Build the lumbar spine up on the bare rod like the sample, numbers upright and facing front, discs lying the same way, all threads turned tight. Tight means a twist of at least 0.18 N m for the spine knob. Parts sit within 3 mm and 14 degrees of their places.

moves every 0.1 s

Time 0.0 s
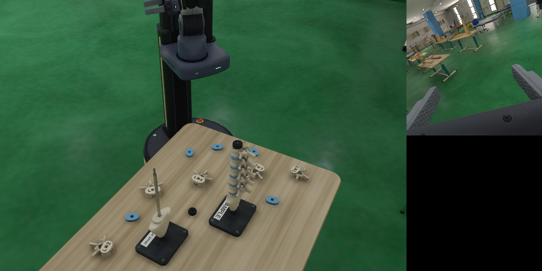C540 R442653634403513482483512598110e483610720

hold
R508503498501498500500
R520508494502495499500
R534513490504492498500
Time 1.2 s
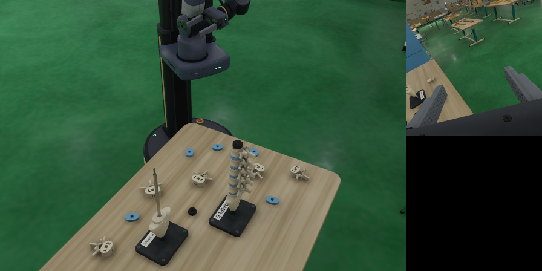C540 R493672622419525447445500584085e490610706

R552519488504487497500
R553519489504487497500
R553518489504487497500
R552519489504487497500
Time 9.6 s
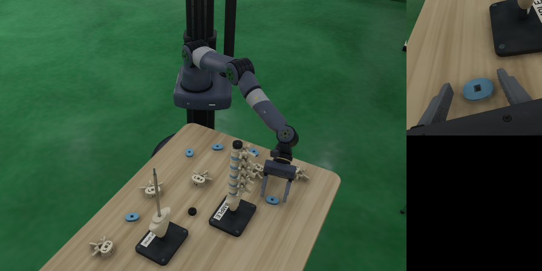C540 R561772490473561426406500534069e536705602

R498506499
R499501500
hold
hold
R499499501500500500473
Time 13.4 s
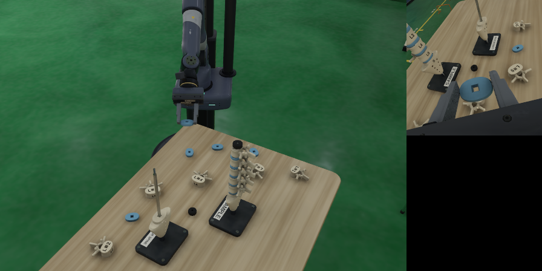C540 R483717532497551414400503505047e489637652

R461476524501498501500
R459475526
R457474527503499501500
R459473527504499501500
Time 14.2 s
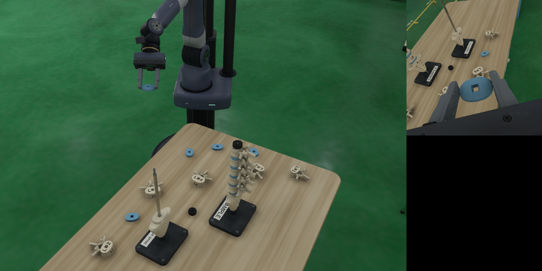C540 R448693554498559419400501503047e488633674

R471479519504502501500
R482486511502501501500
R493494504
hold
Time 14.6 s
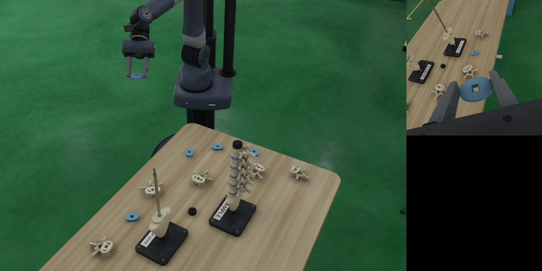C540 R440687560496562421400500505047e488633675

hold
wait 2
R501500500
R501501499
hold
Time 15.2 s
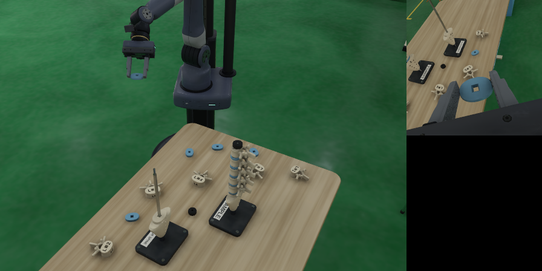C540 R440688559496562421400500505047e488633675

R500500500
hold
hold
B500497502
B500488508
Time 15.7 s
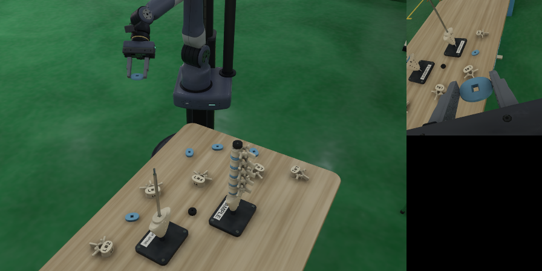C540 R440688559496562421400500505047e488633675

B500476517
B499465525
B499456532
B500448538
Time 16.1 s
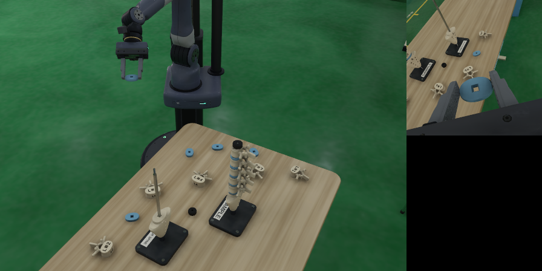C540 R435688557503562421400500496047e475633676

B501442542
B501437545
B501434548
B501435548
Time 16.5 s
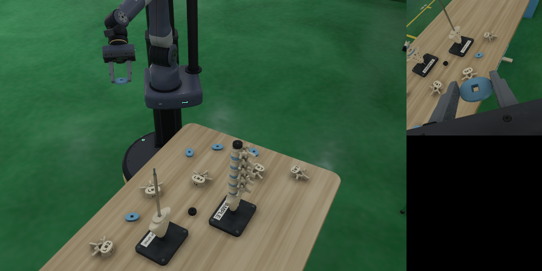C540 R427688551514562422402500482047e451633675

B501438546
B501442542
B500449537
B500457531
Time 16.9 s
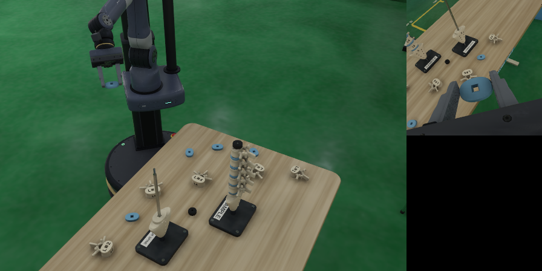C540 R420688545523562425404500470047e428633671

B500467524
B500478517
B499489509
B501495504
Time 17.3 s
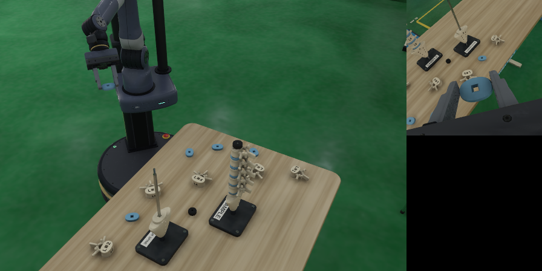C540 R419688543527562426406500466047e419633669

B504493506
B508486511
B512478517
B515471523
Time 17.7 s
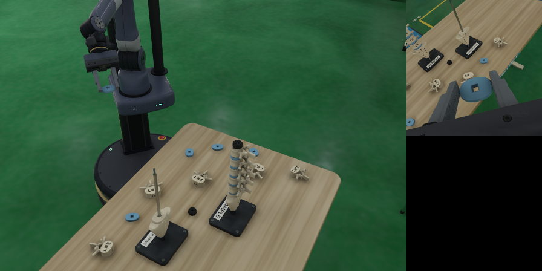C540 R419687538530562427407500463047e415633664

B519466529
B522461534
B525456538
B528451541
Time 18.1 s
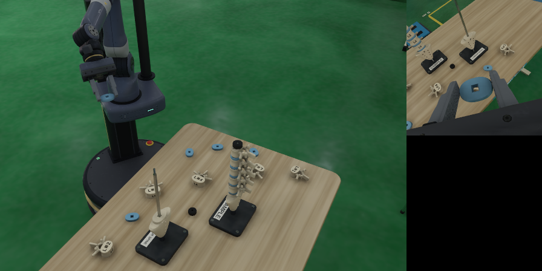C540 R422688524537562431412500453047e404633650

B530447544
B532444547
B534442550
B535441551
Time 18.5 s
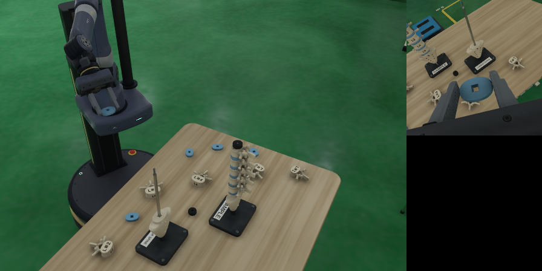C540 R427688504547562437420500440047e391633627

B536440551
B536438552
B535439552
B535441551
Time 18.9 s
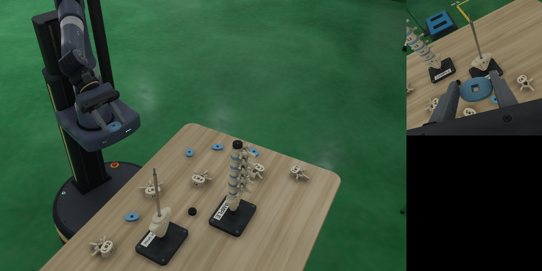C540 R435688485557562445430500428047e381633601

B534443549
B531446546
B529449544
B526454539
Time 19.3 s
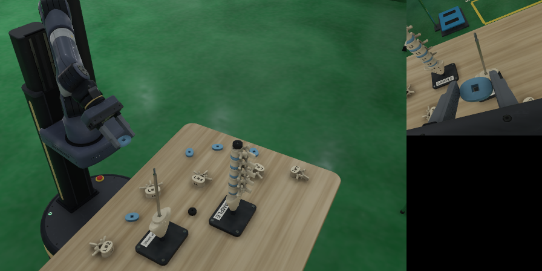C540 R446688469564562453441500419047e376633576

B524458535
B521463531
B517469526
B513476521
